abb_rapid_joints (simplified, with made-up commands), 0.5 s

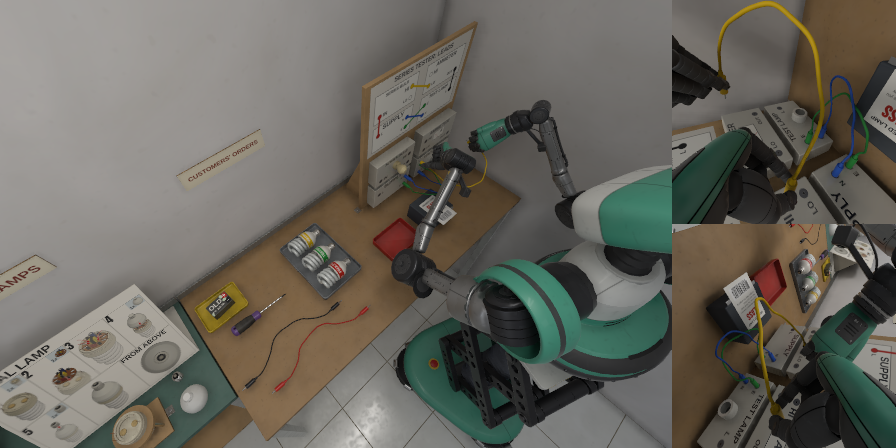R joints 44 14 -11 101 48 -97 -88, 576 -133 254, 67 -5 -74, -17 96 -22, 2, tips 15 33 124, 16 55 125, 7 45 62, -10 43 56, -22 42 51. L joints 51 16 -44 100 20 -80 -41, 592 32 216, 63 40 -66, -35 91 22, 1, tips 13 -35 124, 17 -57 126, 7 -45 64, -10 -43 57, -21 -42 51. Torso joints 291. Base. Camera -30 591 1053, 52 -18 -84, -38 -92 -4
T_ROB_R: MoveAbsJ [44.5,14.4,-11.3,100.9,48.2,-96.7,-88.2], v10, fine, tool0;
T_ROB_R: g_MoveTo 1.9;
T_ROB_R: Set_thumb [15.1,33.2,123.9];
T_ROB_R: Set_index [16.1,55.3,125.4];
T_ROB_R: Set_middle [6.8,44.9,62.3];
T_ROB_R: Set_ring [-10.2,43.2,55.8];
T_ROB_R: Set_little [-21.9,42.0,50.6];
T_ROB_L: MoveAbsJ [51.3,15.6,-44.2,100.2,20.2,-79.5,-40.7], v10, fine, tool0;
T_ROB_L: g_MoveTo 0.8;
T_ROB_L: Set_thumb [12.9,-35.1,124.1];
T_ROB_L: Set_index [16.7,-57.0,126.2];
T_ROB_L: Set_middle [6.6,-44.7,64.1];
T_ROB_L: Set_ring [-9.8,-42.8,56.8];
T_ROB_L: Set_little [-21.5,-41.7,51.3];
Set_torso [290.9];
Set_base [0.0,0.0,0.0];

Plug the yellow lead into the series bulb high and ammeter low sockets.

T_ROB_R: MoveAbsJ [51.7,13.9,-11.0,89.2,51.4,-97.3,-95.4], v100, fine, tool0;
T_ROB_R: g_MoveTo 0.5;
T_ROB_R: Set_thumb [16.2,47.2,119.7];
T_ROB_R: Set_index [18.3,42.8,120.5];
T_ROB_R: Set_middle [6.8,44.9,62.1];
T_ROB_R: Set_ring [-10.3,43.5,55.6];
T_ROB_R: Set_little [-21.4,42.1,50.6];
T_ROB_L: MoveAbsJ [53.9,13.9,-43.8,92.5,20.1,-75.3,-42.4], v80, fine, tool0;
T_ROB_L: g_MoveTo 0.0;
T_ROB_L: Set_thumb [14.5,-44.3,121.3];
T_ROB_L: Set_index [17.3,-47.8,123.2];
T_ROB_L: Set_middle [6.5,-44.7,62.6];
T_ROB_L: Set_ring [-10.7,-42.8,55.6];
T_ROB_L: Set_little [-21.0,-41.9,51.1];
Set_base [-0.1,-0.1,0.0];
